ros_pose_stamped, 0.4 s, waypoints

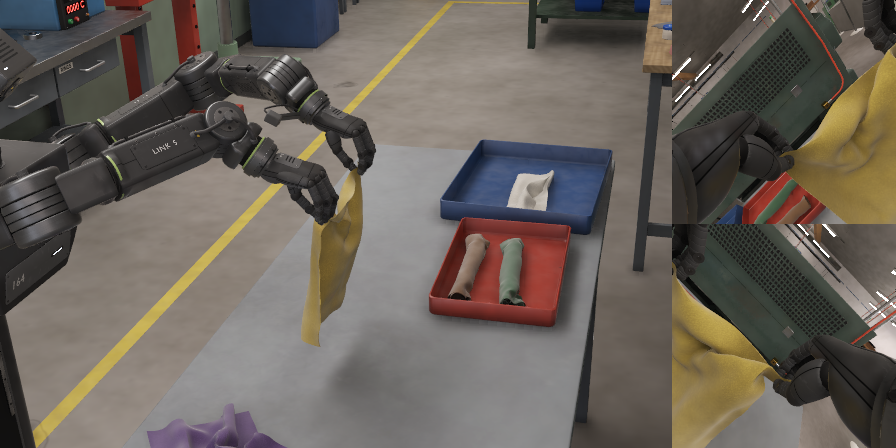R 655 21 1150, 26 4 -96, 95 15 27, 0, tips 14 37 102, 18 50 105, 3 49 105, -10 46 102, -23 48 92. L 655 216 1149, 27 -4 -96, -95 13 -27, 0, tips 13 -38 102, 17 -49 105, 3 -48 104, -11 -44 102, -23 -46 92. Base. Camera 1126 -1219 1757, -30 85 -43, 95 31 -5
right_pose: {position: {x: 0.6555, y: 0.0209, z: 1.1499}, orientation: {x: 0.644, y: 0.753, z: 0.102, w: 0.088}}
right_gripper: {position: 0.0000}
right_thumb: {thumb_x: 0.0138, thumb_y: 0.0375, thumb_z: 0.1020}
right_index: {index_x: 0.0176, index_y: 0.0500, index_z: 0.1046}
right_middle: {middle_x: 0.0032, middle_y: 0.0494, middle_z: 0.1046}
right_ring: {ring_x: -0.0105, ring_y: 0.0462, ring_z: 0.1017}
right_little: {little_x: -0.0234, little_y: 0.0476, little_z: 0.0919}
left_pose: {position: {x: 0.6554, y: 0.2162, z: 1.1492}, orientation: {x: -0.651, y: 0.747, z: -0.102, w: 0.089}}
left_gripper: {position: 0.0000}
left_thumb: {thumb_x: 0.0127, thumb_y: -0.0379, thumb_z: 0.1024}
left_index: {index_x: 0.0172, index_y: -0.0492, index_z: 0.1049}
left_middle: {middle_x: 0.0031, middle_y: -0.0480, middle_z: 0.1043}
left_ring: {ring_x: -0.0105, ring_y: -0.0442, ring_z: 0.1023}
left_little: {little_x: -0.0233, little_y: -0.0463, little_z: 0.0919}
base: {forward: 0.0000, left: 0.0000, turn_left: 0.000}

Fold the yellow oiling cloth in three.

right_pose: {position: {x: 0.7074, y: 0.0400, z: 1.1460}, orientation: {x: 0.638, y: 0.752, z: 0.124, w: 0.108}}
right_thumb: {thumb_x: 0.0138, thumb_y: 0.0464, thumb_z: 0.0981}
right_index: {index_x: 0.0171, index_y: 0.0432, index_z: 0.1023}
right_middle: {middle_x: 0.0035, middle_y: 0.0466, middle_z: 0.1036}
right_little: {little_x: -0.0233, little_y: 0.0485, little_z: 0.0919}
left_pose: {position: {x: 0.7068, y: 0.2409, z: 1.1459}, orientation: {x: -0.651, y: 0.741, z: -0.122, w: 0.107}}
left_thumb: {thumb_x: 0.0138, thumb_y: -0.0474, thumb_z: 0.0984}
left_index: {index_x: 0.0168, index_y: -0.0410, index_z: 0.1018}
left_middle: {middle_x: 0.0033, middle_y: -0.0457, middle_z: 0.1033}
left_ring: {ring_x: -0.0105, ring_y: -0.0451, ring_z: 0.1023}
left_little: {little_x: -0.0233, little_y: -0.0468, little_z: 0.0920}
base: {forward: -0.0002, left: -0.0005, turn_left: 0.000}
